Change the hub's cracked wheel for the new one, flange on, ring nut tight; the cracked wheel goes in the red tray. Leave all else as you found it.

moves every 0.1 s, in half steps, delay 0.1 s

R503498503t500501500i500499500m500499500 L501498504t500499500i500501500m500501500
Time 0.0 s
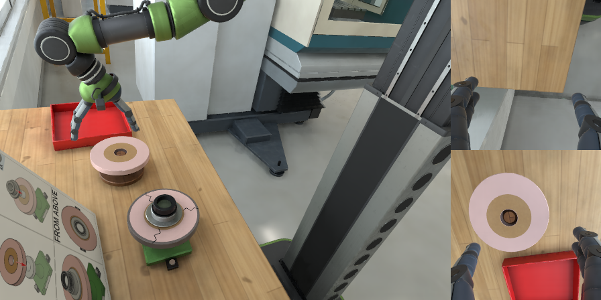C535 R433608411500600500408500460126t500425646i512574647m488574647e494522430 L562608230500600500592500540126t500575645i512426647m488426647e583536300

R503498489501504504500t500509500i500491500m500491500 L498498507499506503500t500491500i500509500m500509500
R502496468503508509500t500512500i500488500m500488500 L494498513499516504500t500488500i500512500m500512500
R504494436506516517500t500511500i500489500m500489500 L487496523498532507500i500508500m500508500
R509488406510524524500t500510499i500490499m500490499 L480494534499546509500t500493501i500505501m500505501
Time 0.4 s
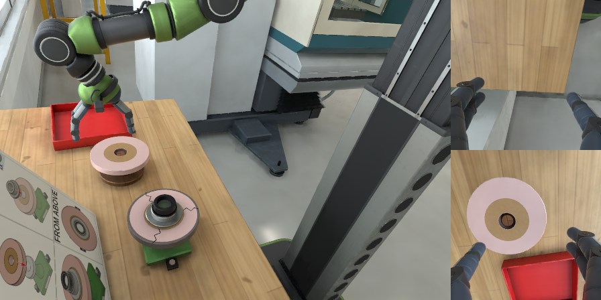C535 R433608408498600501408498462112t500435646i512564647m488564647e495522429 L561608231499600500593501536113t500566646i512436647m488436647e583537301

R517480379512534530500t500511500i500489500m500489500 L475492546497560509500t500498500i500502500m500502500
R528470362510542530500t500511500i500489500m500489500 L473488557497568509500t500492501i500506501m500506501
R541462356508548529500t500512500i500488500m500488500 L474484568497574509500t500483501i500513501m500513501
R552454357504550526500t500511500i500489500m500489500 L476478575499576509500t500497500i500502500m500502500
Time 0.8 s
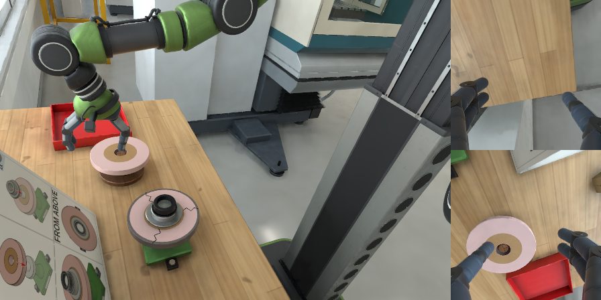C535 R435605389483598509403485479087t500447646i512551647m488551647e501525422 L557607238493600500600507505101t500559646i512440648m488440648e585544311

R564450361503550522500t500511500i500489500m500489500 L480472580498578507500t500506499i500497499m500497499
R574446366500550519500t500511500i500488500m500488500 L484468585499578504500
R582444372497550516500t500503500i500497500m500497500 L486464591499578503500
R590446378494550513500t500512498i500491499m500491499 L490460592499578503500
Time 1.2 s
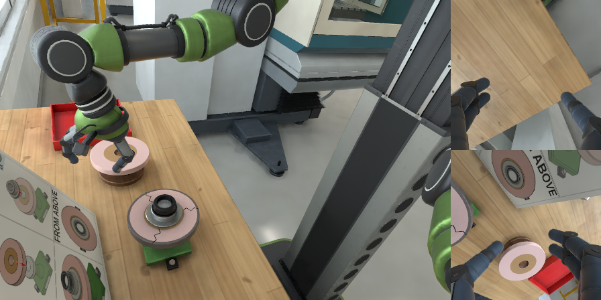C535 R445597367474595517404473505061t500460646i512538647m488538647e509528413 L553603250490599503592510463103t500560646i512441647m488441647e590550326

R599446385492548509500t500502500i500498500m500498500 L493456595498578501500
R605448390491546505500t500512498i500491499m500491499 L496454596497578499500
R610450392488544502500t500499500i500499500m500499500 L498452597495576497500
R613452395485542499500i500501500m500501500 L501448599495576497500
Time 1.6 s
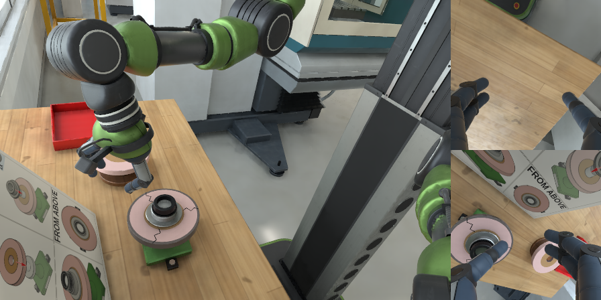C535 R461589348474594520410469531047t500468645i512533646m488533646e517530406 L551596265492600505568509427104t500561646i512440647m488440647e597555339

R617456400484542497500i500503500m500503500 L503446598495576497500
R620456404484540495500t500498501 L504444596494578496500
R623458407480538492500 L507444590492574494500
R626460410480538490500 L508446582492568494500
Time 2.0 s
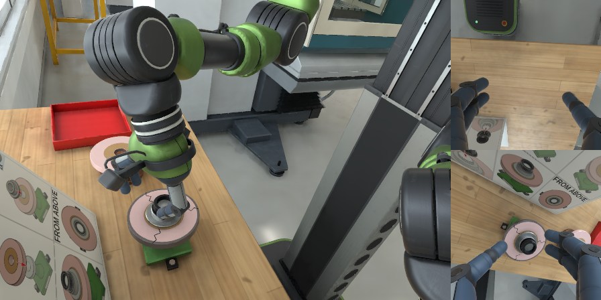C535 R479582332480596518420473553053t500465645i512534646m488534646e525531402 L551588280497600505532505405105t500561646i512440647m488440647e606556351

R627462414479536486500 L508454569492556496500
R630464415478534484500 L506464555495544497500
R622466422478530484500 L504476539496528499500
R614468431480528483500 L503486522497516499500
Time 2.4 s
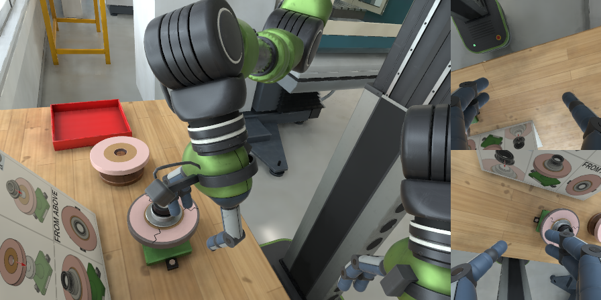C535 R500576317490599510431485570053t500465646i512535646m488535646e533533400 L552581290500600501502501400105t500561646i512440647m488440647e614556358

R596474445482522485500
R575480460485518486500
R551486475
R528490489
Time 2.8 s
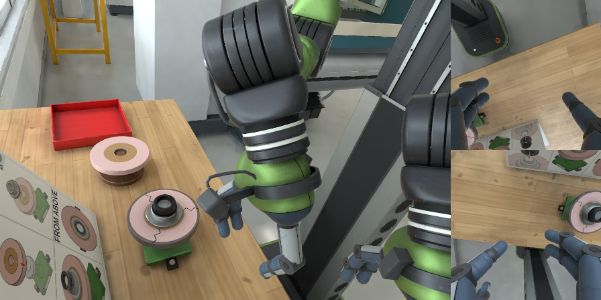C535 R515572308498600502439497579053t500465646i512535646m488535646e539535399 L552580292501600500497500400105t500561646i512440647m488440647e616555359

R513494496
hold
hold
hold
hold
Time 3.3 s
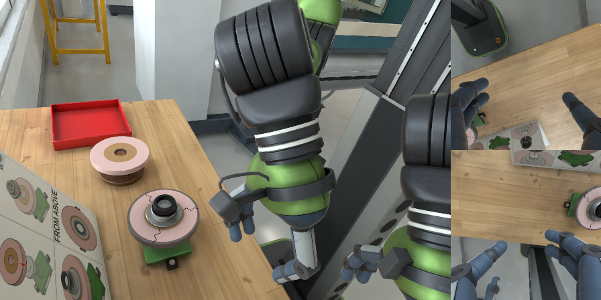C535 R518572307500600501440499580053t500465646i512535646m488535646e540535399 L552580292501600500497500400105t500561646i512440647m488440647e616555359

hold
R502496506 L502498506
L502496506
hold
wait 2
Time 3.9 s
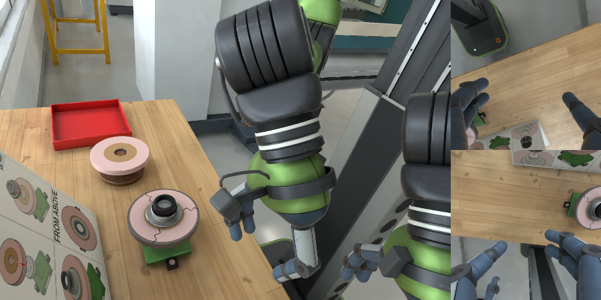C535 R518571307500600501440500580053t500465646i512535646m488535646e540535399 L552580292501600500497500400105t500561646i512440647m488440647e616555359

B500499500
B502493501
B505481502
L498498507500500500500 B508468503
B511457503
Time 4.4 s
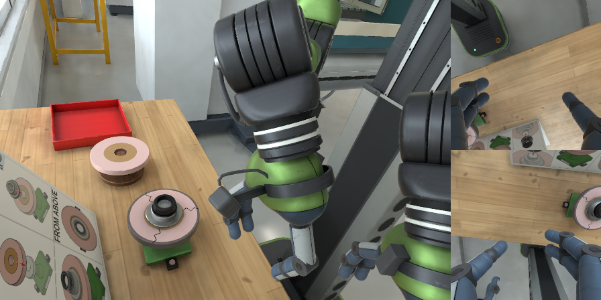C535 R517571309499600501440499580053t500465646i512535646m488535646e538535402 L551580294500600500498500400105t500561646i512440647m488440647e614555362

B513448504
B515441505
R501498504 B516437506
B516436505
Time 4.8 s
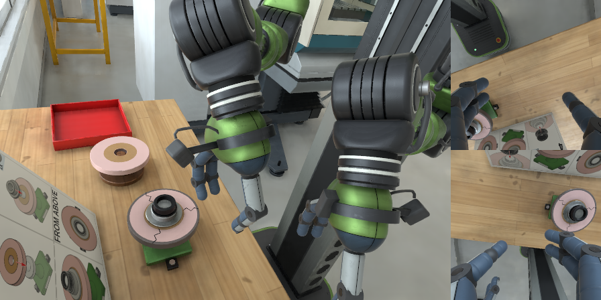C535 R503571326500600500439500579053t500465646i512535646m488535646e525536418 L538580311501600500499500400105t500561646i512440647m488440647e602555379

B515438505
B514443505
B513449505
B511458504
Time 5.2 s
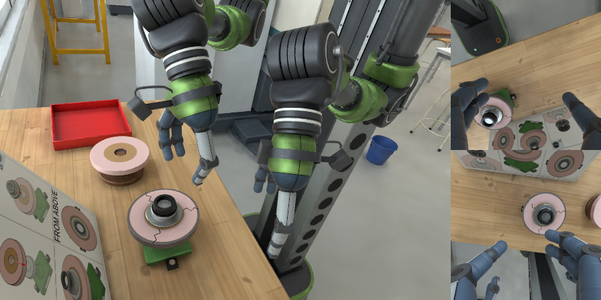C535 R489571346500600500438500578053t500465646i512535646m488535646e508535437 L523580332501600500500500400105t500561646i512440647m488440647e586555400

B508469502
B504482501
hold
hold
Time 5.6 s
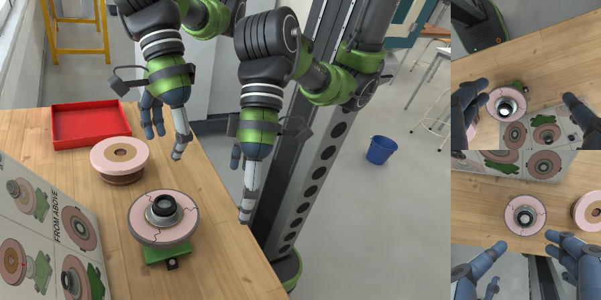C535 R479571357500600500437500578053t500465646i512535646m488535646e499535448 L514580343501600500501500400105t500561646i512440647m488440647e577555411

hold
hold
L497498505
hold
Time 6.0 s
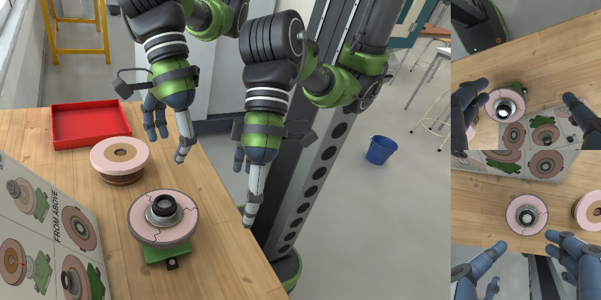C535 R482571355500600501437499578053t500465646i512535646m488535646e499535448 L516580341500600500501500400105t500561646i512440647m488440647e577555411

hold
hold
hold
hold
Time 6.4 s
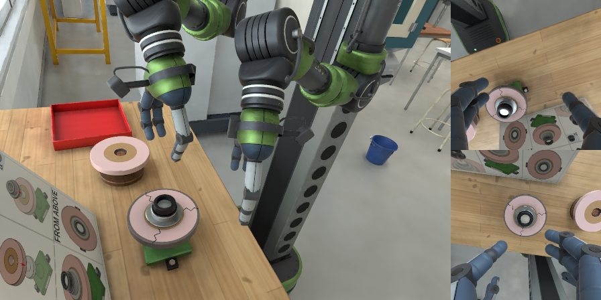C535 R480571356500600500437500578053t500465646i512535646m488535646e499535448 L515580342501600500501500400105t500561646i512440647m488440647e577555411

hold
hold
hold
hold
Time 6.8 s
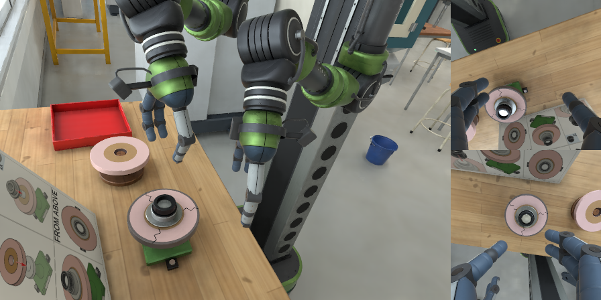C535 R481571355500600501437499578053t500465646i512535646m488535646e499535448 L516580342500600500501500400105t500561646i512440647m488440647e577555411

R501506504e499506498 L501504504e497506499
R503518501e499518498 L503518501e497520499
R503538501e499536498 L503538501e500538500
R503554501e500550500 L503556501e500550500
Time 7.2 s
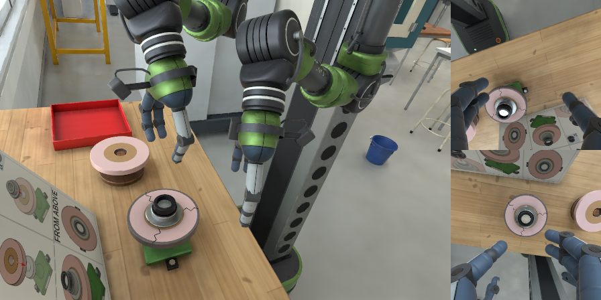C535 R481572356500600501437500578053t500465646i512535646m488535646e499536448 L516581342500600500501500400105t500561646i512440647m488440647e577556411

R501566504e501558502 L501566504e503556501
R501564504e501558502 L501564504e503558501
R501560504e500558500 L501560504e500558500
R501556504e499556498 L501556504e497558499
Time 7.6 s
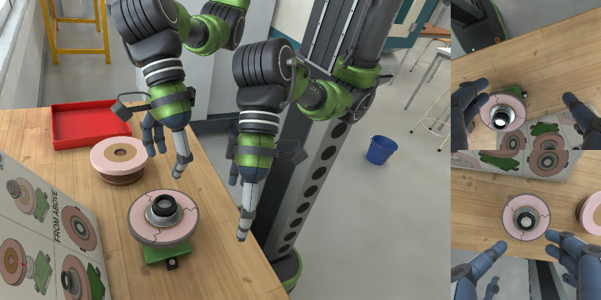C535 R481582356500600501437499578053t500465646i512535646m488535646e499545448 L516591342501600500501500400105t500561646i512440647m488440647e577564412

R501556504e499556498 L501556502e497558499
R501548502e499554498 L501548502e497558497
R501534502e499546496 L501534502e494550496
hold
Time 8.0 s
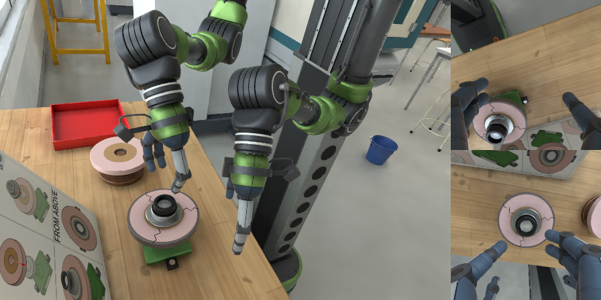C535 R481591356500600501437499578053t500465646i512535646m488535646e499554448 L516600342500600500501500400105t500561646i512440647m488440647e577573412

hold
hold
hold
R501504504500506500500
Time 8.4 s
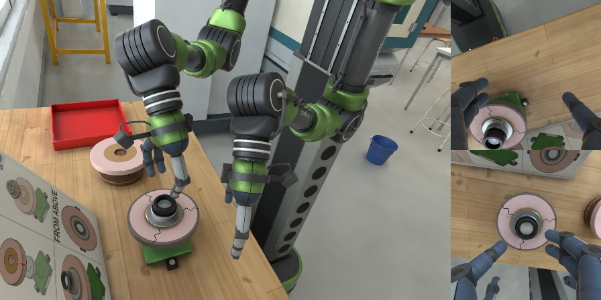C535 R481593355500600500437500578053t500465646i512535646m488535646e499557448 L516602342500600500501500400105t500561646i512440647m488440647e577577411

R501508504500514500500
R501514504500526500500
R501518504500534500500
R502522506498540501500
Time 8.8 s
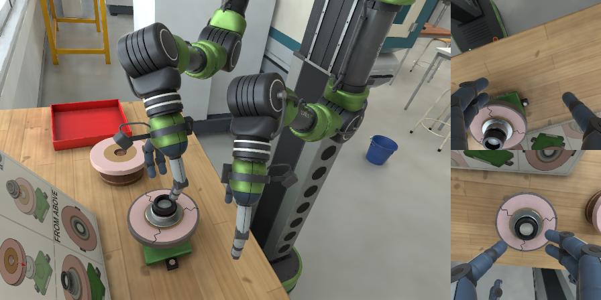C535 R481595356500600501444499583053t500465646i512535646m488535646e500558449 L516602342500600500501500400105t500561646i512440647m488440647e577577411

R501524504498542501500
R501526504498544501500
R501526504500546500500
R501524504500544500500
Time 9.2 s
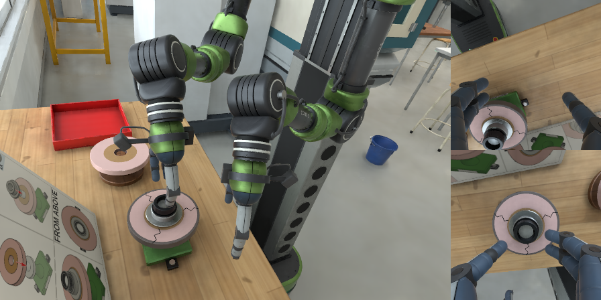C535 R481599356500600501465500594053t500465646i512535646m488535646e502561452 L516602342500600500501500400105t500561646i512440647m488440647e577577411

R501524504498542501500
R499522504498538501500
R499518504499532503500
R501518504501534502500
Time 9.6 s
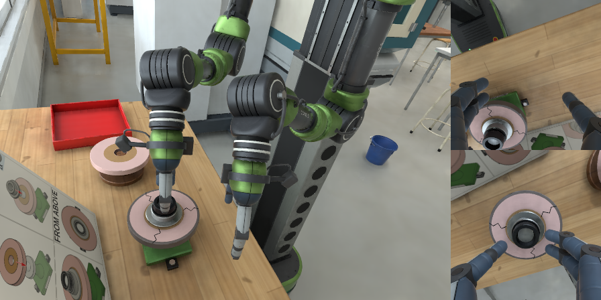C535 R481603356500600500487500599053t500465646i512535646m488535646e504563454 L516602342500600500501500400105t500561646i512440647m488440647e577577411

R501522504500534500500
R503528503500528500500
R501530502
R501522502
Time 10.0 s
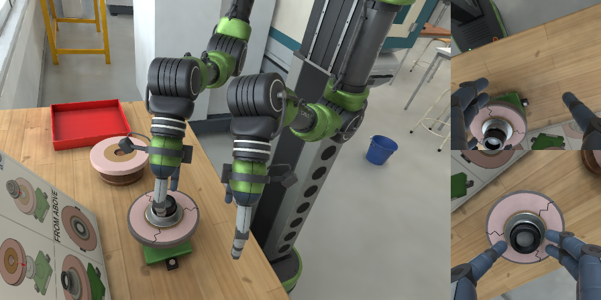C535 R481607356500600500504500600053t500465646i512535646m488535646e506564455 L516602342500600500501500400105t500561646i512440647m488440647e577577411

hold
R501504504
Rt500505500i500496500m500496500
Rt500512500i500488500m500488500
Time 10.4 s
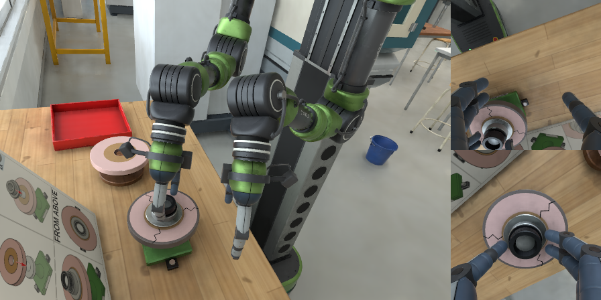C535 R481609356500600500506500600053t500465646i512535646m488535646e506564456 L516602342500600500501500400105t500561646i512440647m488440647e577577411

Rt500512500
Rt500501499i500497500m500497500
Rt500506497i500499499m500500499
Rt500516494i500492497m500492497
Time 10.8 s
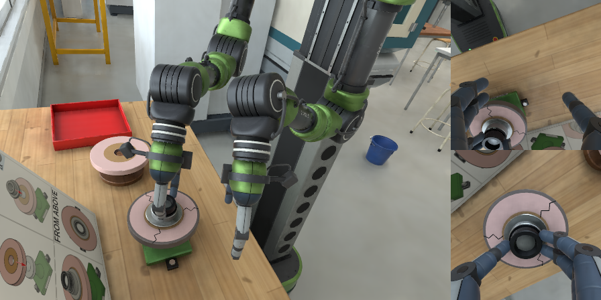C535 R481609356500600500506500600040t500470646i512527647m488527647e506564456 L516602342500600500501500400105t500561646i512440647m488440647e577577411

Rt500525491i500485495m500485495
hold
R501496504500498500500t500525491i500483495m500484495
R502496506500482500500m500484496
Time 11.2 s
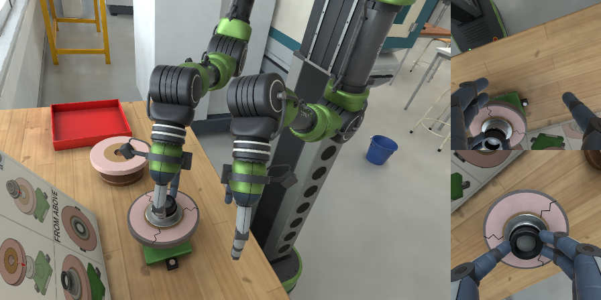C535 R481609356500600500506500600037t500472644i512526646m488526645e506564456 L516602342500600500501500400105t500561646i512440647m488440647e577577411

R502496506500460500500
R502496506500430500500
R502496506500406500500
R499496504498390501500
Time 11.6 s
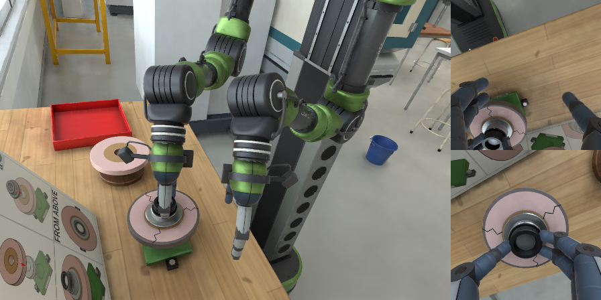C535 R481609356500600501483499599036t500472644i512526646m488524646e505564455 L516602342500600500501500400105t500561646i512440647m488440647e577577411

R499496504497382499500
R499496504499380498500
R501496504499380498500
R501496504499380498500
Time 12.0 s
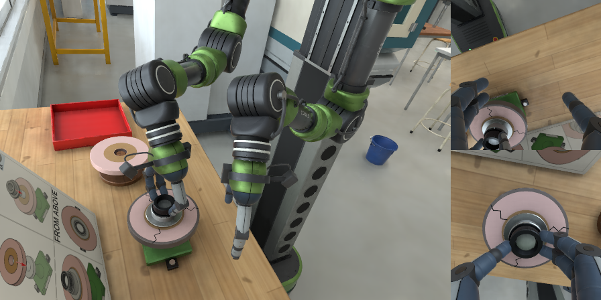C535 R481609356499600501429499570036t500472644i512527646m488524646e500559450 L516602342500600500501500400105t500561646i512440647m488440647e577577411

R501496504499386498500
R501496504499416496500
hold
R503496503499480498500
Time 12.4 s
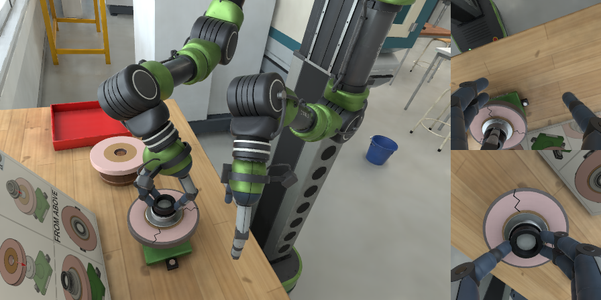C535 R481609356499600500402499522036t500473644i512527646m488525646e496551442 L516602342500600500501500400105t500561646i512440647m488440647e577577411

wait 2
Rt500523493i500481495
Rt500512497i500490498m500492498
Rt500499500i500499500m500499500
Rt500498500i500501500m500501500
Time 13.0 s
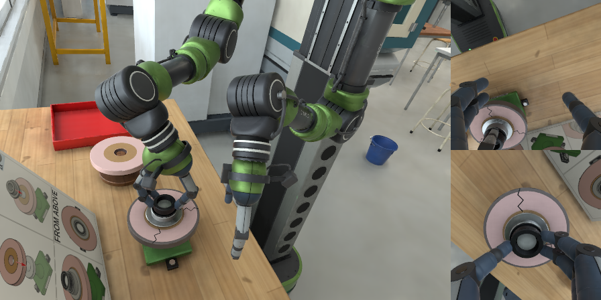C535 R481609356500600500401500517038t500473645i512528646m488526646e495550440 L516602342500600500501500400105t500561646i512440647m488440647e577577411

Rt500497500i500502500m500502500
Rt500497500i500503500m500503500
Rt500495500i500505500m500506500
Ri500505500m500507500
Rt500496501i500503500m500505500
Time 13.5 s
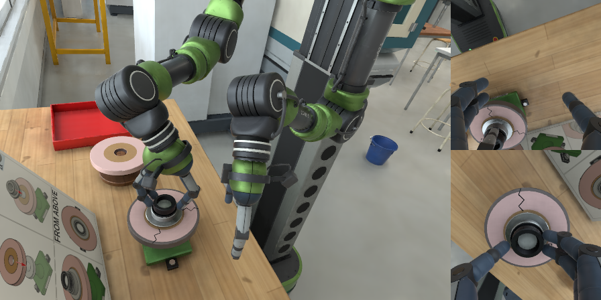C535 R481609356500600500401500517047t500468645i512533646m488531646e495549440 L516602342500600500501500400105t500561646i512440647m488440647e577577411

Ri500501500
hold
R492498513500502500500
R475498532500506500500
R463498546500510500500
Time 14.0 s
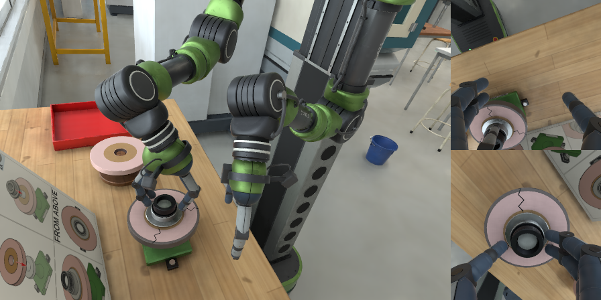C535 R481609357500600500401500517053t500465646i512535646m488534646e495550440 L516602342500600500501500400105t500561646i512440647m488440647e577577411

R457498550500514500500
R454498545500516500500
R446498535500516500500t500506499
R440498516500516500500t500508499
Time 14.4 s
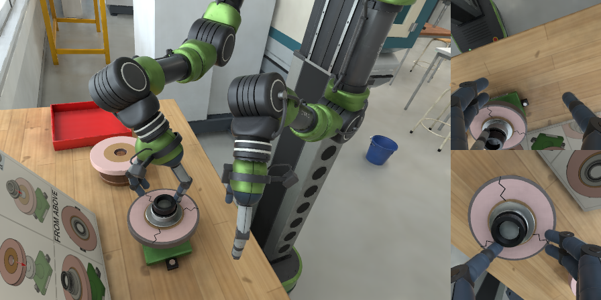C535 R476609363500600500403500523059t500458646i512535646m488534646e494554446 L516602342500600500501500400105t500561646i512440647m488440647e577577411

R437498489501516502500t500510499
R453498465501518502500
R474498446501518502500
R503498446500518500500t500499500
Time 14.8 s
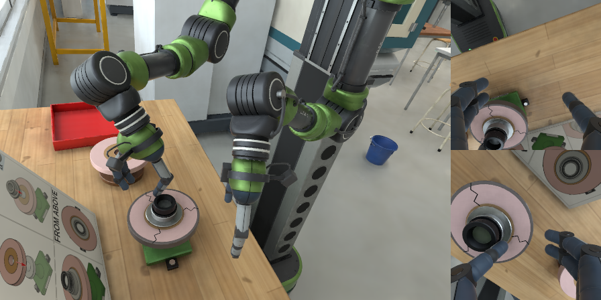C535 R466609364500600500405500530050t500467645i512535646m488534646e489551445 L515602342501600500501500400105t500561646i512440647m488440647e577577411

R532496456498516501500
R550496473498516501500t500496501
R559498489498514501500t500493501
R563498507500514500500t500488502
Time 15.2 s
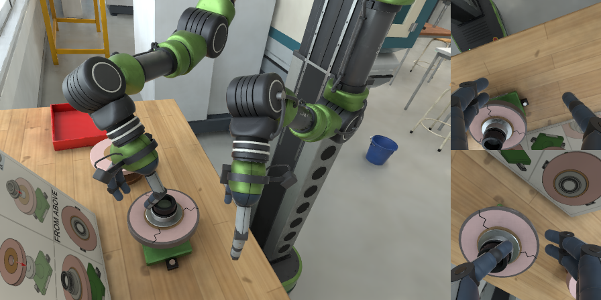C535 R467608355500600500408500540043t500475644i512535646m488534646e489547440 L515602342501600500501500400105t500561646i512440647m488440647e577577411

R565500525502514499500t500482502
R566502546501512497500t500478503
R563502563503510497500t500475503
R552510582505508496500t500473503
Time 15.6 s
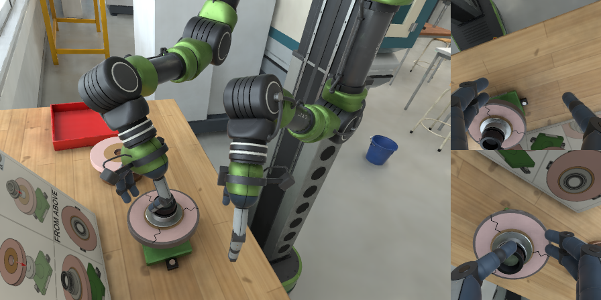C535 R472607353498600498413500549039t500478643i512535646m488534646e494552444 L514603341501600501501501400105t500561646i512440647m488440647e577577411

R516514581504510501500t500487500
R481506557502512499500t500498500
R457504542502514499500t500509500
R447504524502514499500t500512500
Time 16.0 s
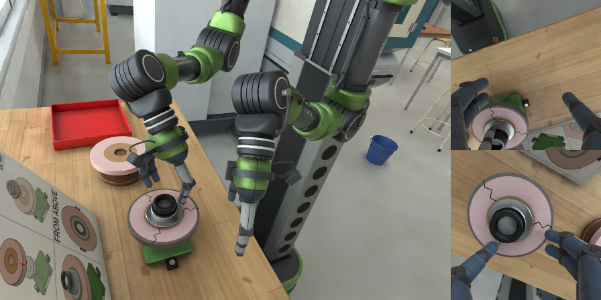C535 R478608366499600499416500554066t500451646i512535646m488534646e498561454 L517601343500600500501500400105t500561646i512440647m488440647e577577411

R444500508500516500500t500512500
R444496483499518503500t500513499
R456496456499520503500t500508499
R484498446501518502500t500503500
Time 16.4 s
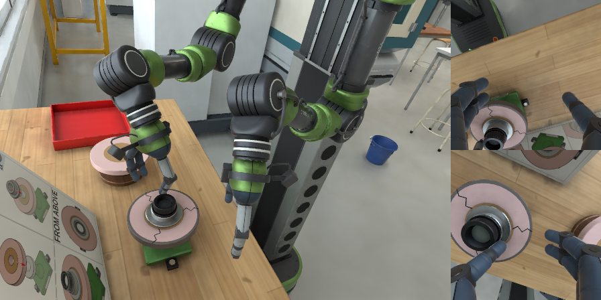C535 R470608368500600500420500560052t500465645i512535646m488534646e495561455 L516602342500600500501500400105t500561646i512440647m488440647e577577411

R512498448500518500500
R534498457500516500500t500498501
R549498471498516501500t500495501
R561498486498514501500t500491501
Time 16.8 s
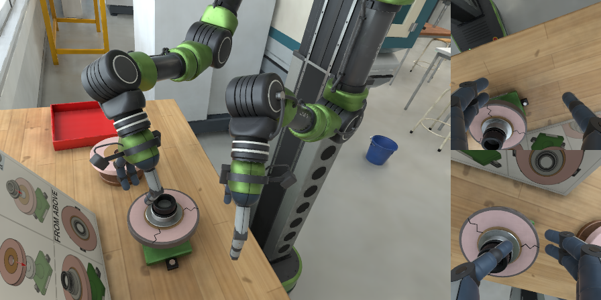C535 R468608360500600501426500568043t500474644i512535646m488534646e493556449 L515602342501600500501500400105t500561646i512440647m488440647e577577411

R569498505500514500500t500485502
R573498524501512497500t500481502
R577500542501510497500t500478502
R573502560503508497500t500480501
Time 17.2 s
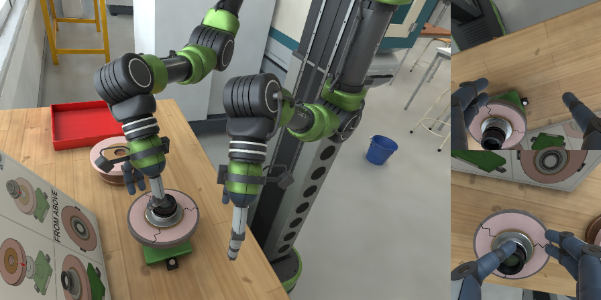C535 R471608356498600499434500576043t500474644i512535646m488534646e497559450 L514603341501600500501500400105t500561646i512440647m488440647e577577411

R541500573502508499500
R502498565500512500500t500501500
R474502555501514497500t500507500
R456504540502514499500t500509500
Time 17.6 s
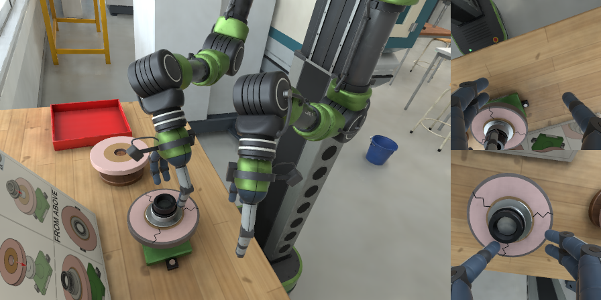C535 R482607366499600500439500579063t500455645i512535646m488534646e502565459 L517601343500600500501500400105t500561646i512440647m488440647e578577412

R447500524500514500500t500509500
R441498500501516502500t500509500
R445500474501518502500t500505500
R469498456500518500500
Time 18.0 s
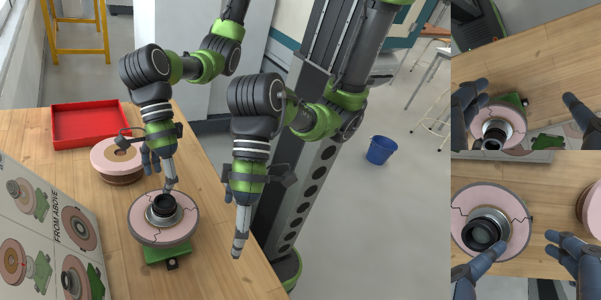C535 R474608371500600500444500583052t500466645i512535646m488534646e501567463 L516602342500600500501500400105t500561646i512440647m488440647e577577411

R495498447500518500500
R519498449498516501500t500497500
R536498456499516503500t500494501
R555498461500514500500t500490502
